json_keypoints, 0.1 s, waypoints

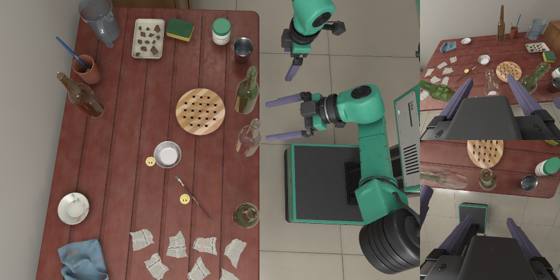R 412 -219 293, 0 0 -100, 0 -100 0, 80. L 463 -47 296, 79 0 -62, 0 -100 0, 80. Camera 605 219 1080, 2 -26 -97, -100 -4 -1
{"right": {"points": [412.3, -219.1, 413.0, 412.2, -168.9, 293.0, 412.3, -268.9, 292.9]}, "left": {"points": [368.9, -46.6, 370.0, 463.5, -96.5, 296.2, 463.4, 3.5, 296.1]}}

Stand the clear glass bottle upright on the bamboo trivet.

{"right": {"points": [412.6, -219.4, 412.9, 412.6, -169.3, 292.9, 412.7, -269.3, 292.8]}, "left": {"points": [409.0, -44.8, 320.2, 503.4, -81.0, 246.2, 503.4, -9.0, 246.1]}}
